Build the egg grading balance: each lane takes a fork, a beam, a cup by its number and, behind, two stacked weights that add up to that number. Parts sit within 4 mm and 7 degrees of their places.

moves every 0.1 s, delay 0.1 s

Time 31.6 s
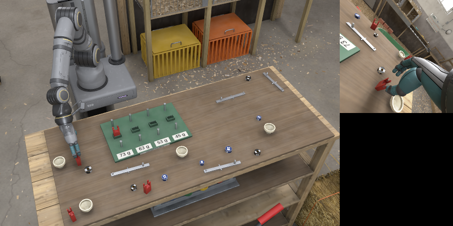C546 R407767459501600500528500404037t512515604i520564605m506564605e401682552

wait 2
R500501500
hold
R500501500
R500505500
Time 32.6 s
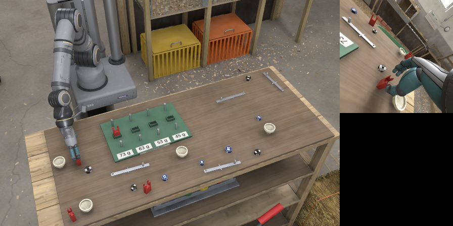C546 R407772460500600500526500403037t512515604i520564605m506564605e400683549

R500525500
R500516500
R500509500
R500505500
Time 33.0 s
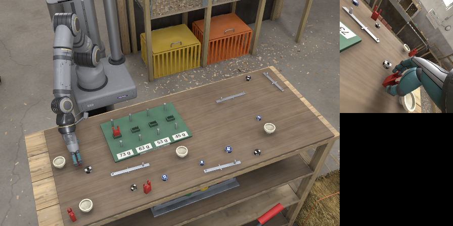C546 R407780460500600500526500403037t512515604i520564605m506564605e398685546

hold
hold
Rt501503500i500497500m500497500
Rt501509500i500491500m500492500
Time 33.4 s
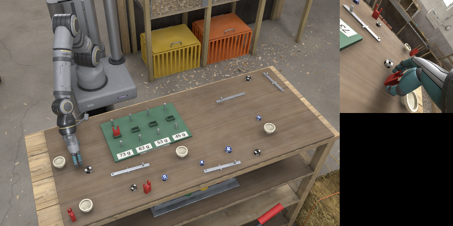C546 R407780460499600500526500403036t512515604i520564605m506564605e398685546

Rt501507500i500493500m500493500
Rt500505499i499498499m500498499
Rt500499500i500499500m500498500
Rm500495500
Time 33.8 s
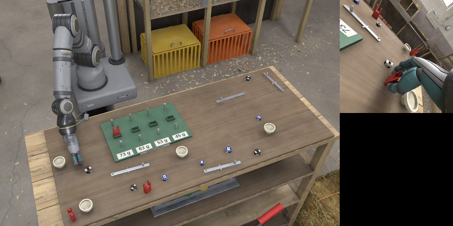C546 R407780460499600500526500403025t513521604i520558605m506558605e398685546

Ri500501500m500496500
Ri500499500m499500500
Rt500507499i499497499m500500499
Rt500512498i499494499m500497499
